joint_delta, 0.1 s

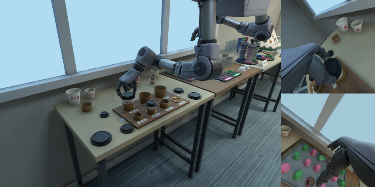R joints -14 43 135 26 -78 30, 404 -361 279, 0 0 -100, 100 0 0, 96, tips 15 -12 123, 26 105 124, 5 106 125, -16 106 122, -40 102 103. L joints -22 8 110 -29 -82 81, 295 409 102, 0 0 -100, -26 -97 0, 58, tips 14 -8 124, 24 -81 125, 5 -82 125, -12 -42 56, -28 -39 51. Torso joints 603. Base. Camera -409 902 514, 69 -58 -44, -64 -77 0

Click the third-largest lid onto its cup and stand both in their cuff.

L499500503500499499504t500503500i500497500m500496500r500501500l500501500
